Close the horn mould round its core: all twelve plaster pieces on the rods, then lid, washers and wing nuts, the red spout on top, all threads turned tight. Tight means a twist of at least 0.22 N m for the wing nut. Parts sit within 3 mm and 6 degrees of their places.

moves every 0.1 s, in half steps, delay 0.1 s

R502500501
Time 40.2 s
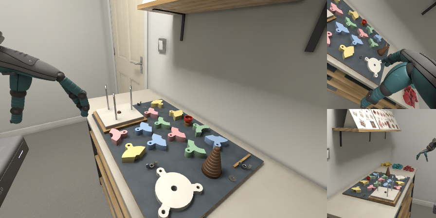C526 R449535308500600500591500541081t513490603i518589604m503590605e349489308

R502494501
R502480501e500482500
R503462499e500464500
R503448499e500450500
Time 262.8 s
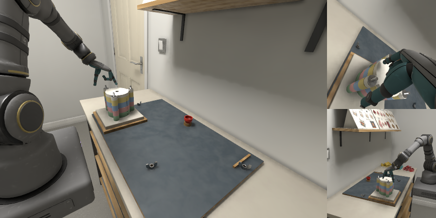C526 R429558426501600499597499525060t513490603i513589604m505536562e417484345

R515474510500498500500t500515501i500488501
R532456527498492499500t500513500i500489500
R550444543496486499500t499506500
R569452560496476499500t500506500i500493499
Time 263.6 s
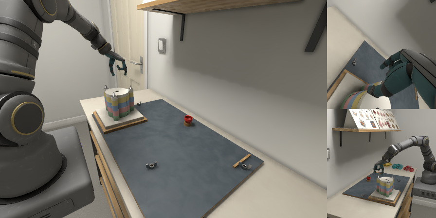C526 R445548441503600495590500544028t513514604i513571605m505536562e422488352

R568616562494444493500t500496500i500499500m500500501
R559626554494444493500t500497500
R552628548494446493500
R542618537496454494500
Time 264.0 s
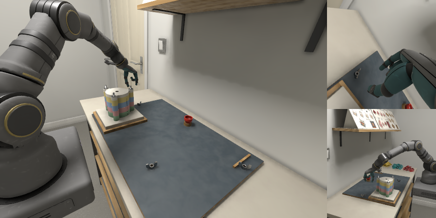C526 R458568453509599491569500572027t513512604i513567605m505536562e430498362

R531598527498464495500e536556529
R518568515500478496500
R508542507501488498500
R503520503
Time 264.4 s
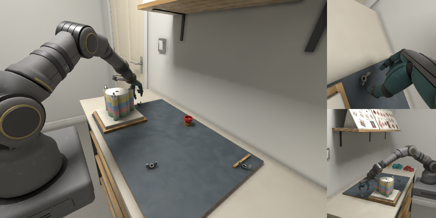C526 R464586459515598490550501587028t513511604i513567605m505536562e436508368

hold
hold
hold
hold
hold
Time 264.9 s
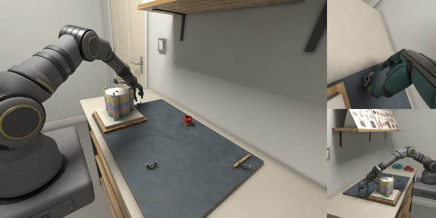C526 R465589459515598491548500588028t513511604i513567605m505536562e437510368

R499498497
hold
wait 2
R500504500
R500510500
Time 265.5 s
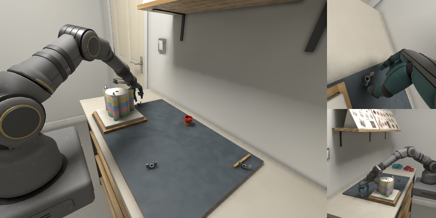C526 R464589459515598491548500588028t513511604i513567605m505536562e436510368

R501520498500498500500
R501526496
R501524496
R501518498
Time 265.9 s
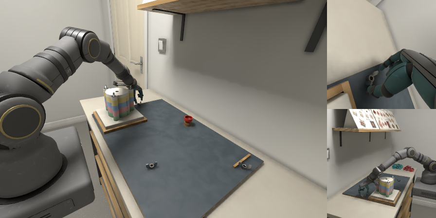C526 R464593459515598491548500588028t513511604i513567605m505536562e436511369

hold
R503504499
hold
hold
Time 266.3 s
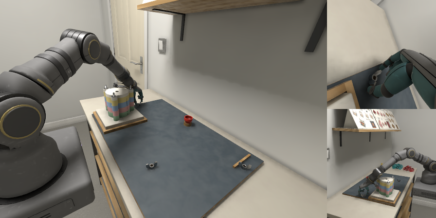C526 R464595459515598491548500588028t513511604i513567605m505536562e436512370

hold
R501502498t500503500i500497500
R499504497t500505500i500495500
Rt500505500i500495500
Rt500505500i500495500
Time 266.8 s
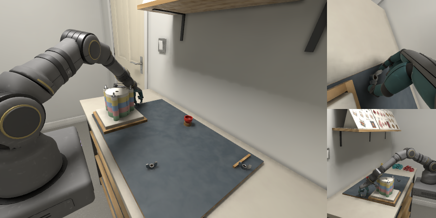C526 R464596459515598491548500588024t513514604i513564605m505536562e436512370

Rt500499500i500499500
Rt500503499i500495499
Rt501508499i501491498m500500498
Rt501511498i501489498m500500497
hold
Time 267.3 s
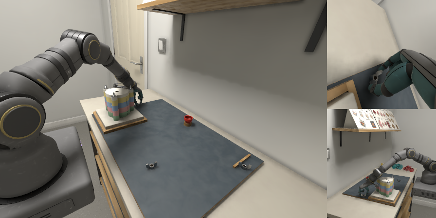C526 R464596459515598491548500588022t513515604i513562605m505536562e436512370

R503496499t500511498i501490498m500500497
R501488498500502500500i501489498
R496474494500506500500m500500497
R485448484500516500500
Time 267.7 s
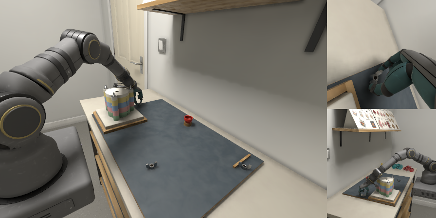C526 R464595459515598491548500588021t512516604i513562605m505537558e436512370

R472424472500528500500
R457400456500542500500t501511498m500500498
R442388444500556500500
R433382434500566500500
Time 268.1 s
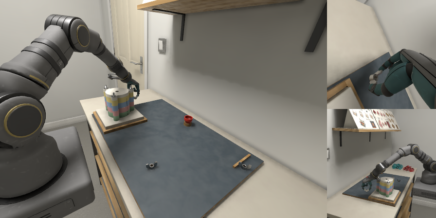C526 R458580454513599489564500577021t512516604i512562605m505537555e431504366

R427386427498572499500m500501498
R426398425498574499500
R424410424497576501500
R426430425497574501500
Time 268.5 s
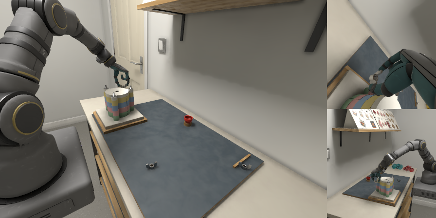C526 R444560440507599485591499541021t513516604i512562605m505537553e421494359

R431448429497570501500
R442470439498560499500
R456486453498546499500
R475500471498530499500
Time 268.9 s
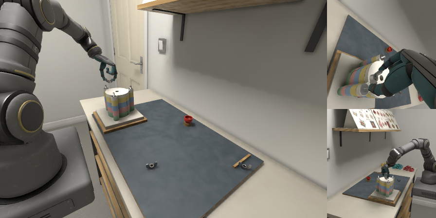C526 R432552428500599484600500500021t513516604i512562605m505538553e415492356

R489504485
R498504495497506501500
hold
hold
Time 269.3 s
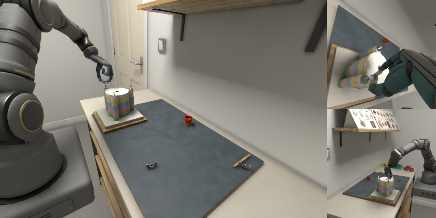C526 R429552426499599483600500490021t513516604i512562605m505538553e414492357

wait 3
R503500499
hold
hold
R503500499
R503502499
R503506499
R502510501
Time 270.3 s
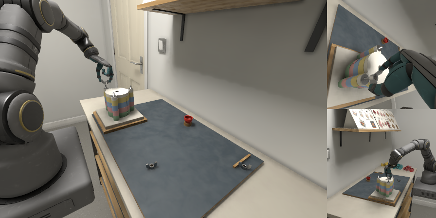C526 R429553426498598482600500490021t513516604i512562605m505538553e414493357

R502512501
R502514501
R501514498
R501512498
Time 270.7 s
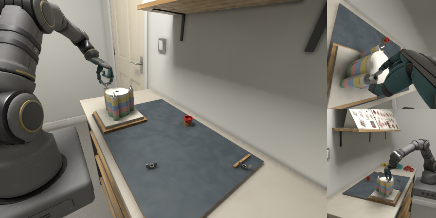C526 R429555426498598482600500490021t513516604i512562605m505538553e414493358

R501510498
R503506499
R503504499
hold
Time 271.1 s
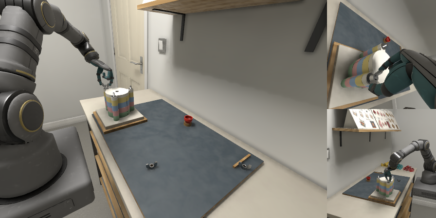C526 R429557426498598483600500490021t513516604i512562605m505538553e414493358

hold
Rt501505499i501495499
Rt500499500i500499500
Ri500501500
Rt500499500i500502500
Rt500498500i500502500
Rt500497500i500503500
hold
Ri500502500m500499504
Rm500499506
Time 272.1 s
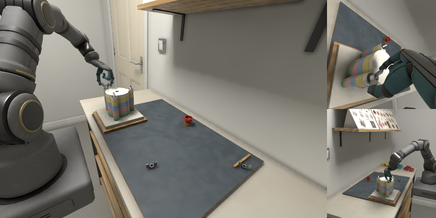C526 R429558426498598482600500490027t512512604i512566605m505537553e414494358

Ri500501500m500499506
R504500491502500501500m500500505
R507504475504500500500
R515504467506500500500m500500502
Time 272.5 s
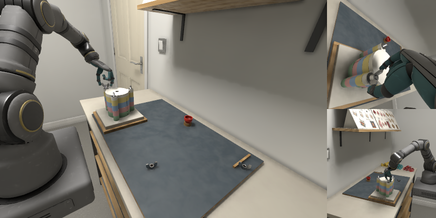C526 R429558426498598483600500490028t512512604i512567605m505536560e414493358

R526502471509500499500
R525500490509500499500m500500501
R509500510509498499500
R497500525509496499500
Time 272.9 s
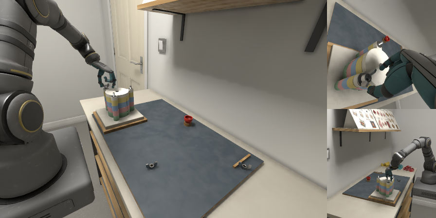C526 R433558421499599488600500490028t512511604i512567605m505536562e415488352

R496498533509496499500
R505498532511496500500
R516498530511496500500
R526500523511496500500t503500500
